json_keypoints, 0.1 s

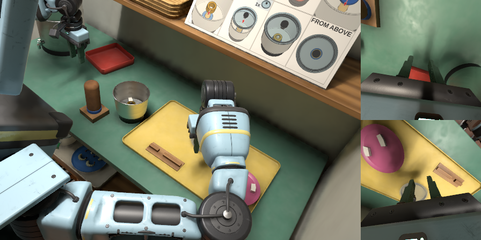R 532 -334 837, 1 0 -100, -76 65 -1, 32. L 539 257 847, 0 0 -100, 0 100 0, 40. Base. Camera 9 -576 1505, 59 38 -71, 63 -77 12
{"right": {"points": [530.8, -333.9, 956.7, 551.9, -351.1, 837.0, 512.5, -317.2, 836.5]}, "left": {"points": [538.7, 256.2, 967.2, 538.8, 286.4, 847.3, 538.7, 226.8, 847.1]}, "base": [0.0, 0.0, 0.000]}

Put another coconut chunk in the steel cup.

{"right": {"points": [527.4, -385.5, 948.7, 548.2, -403.0, 829.0, 509.3, -368.4, 828.5]}, "left": {"points": [539.0, 256.1, 967.2, 539.1, 286.3, 847.3, 539.0, 226.7, 847.1]}, "base": [0.1, 0.0, 0.000]}
